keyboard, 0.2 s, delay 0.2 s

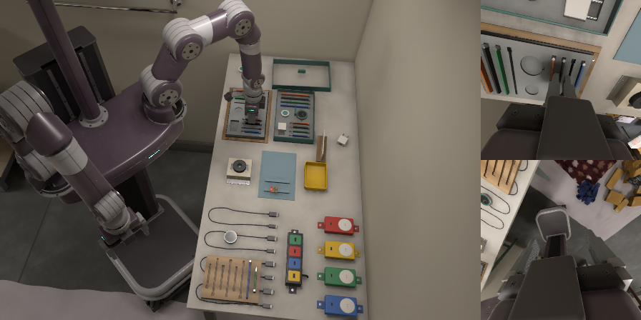R -308 1093 439, 0 100 0, -75 0 -66, 94. L 42 1272 1009, 0 100 -1, -11 -1 -99, 10. Base. Camera 2146, 0 84 54, 100 0 0

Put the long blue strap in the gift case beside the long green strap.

L> r1 s12 q2
